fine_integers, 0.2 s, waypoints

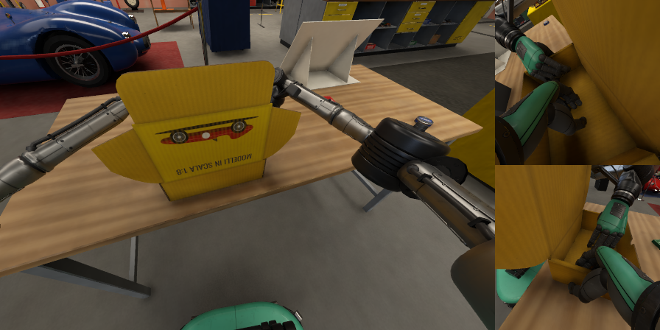R 534 -96 815, -50 -7 -87, -18 98 2, 16, tips 16 26 123, 21 64 123, 6 49 120, -11 48 118, -28 67 110. L 521 51 801, -22 0 -98, -15 99 4, 25, tips 15 -27 124, 20 -67 125, 4 -67 126, -13 -67 122, -28 -70 109. Base. Head -9 35. Camera 184 -13 1193, 65 -12 -75, -15 -99 4
53418,-9568,81474,2451,-26055,338,1608,1565,2555,12293,2068,6414,12305,561,4913,11988,-1102,4843,11763,-2817,6685,10953,52149,5104,80119,2315,-29107,-328,2531,1493,-2681,12442,2050,-6678,12515,412,-6745,12568,-1252,-6711,12200,-2786,-6969,10943,0,0,0,-1500,6188

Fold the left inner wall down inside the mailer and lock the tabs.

53130,-10145,80110,2317,-25193,560,1555,1612,2606,12293,2069,6469,12304,565,4917,11990,-1107,4848,11768,-2776,6713,10954,52233,5314,79036,2320,-28888,-604,2727,1490,-2643,12443,1968,-6737,12548,388,-7117,12817,-1246,-6704,12245,-2820,-6923,10946,2,-17,-6,-1503,6188
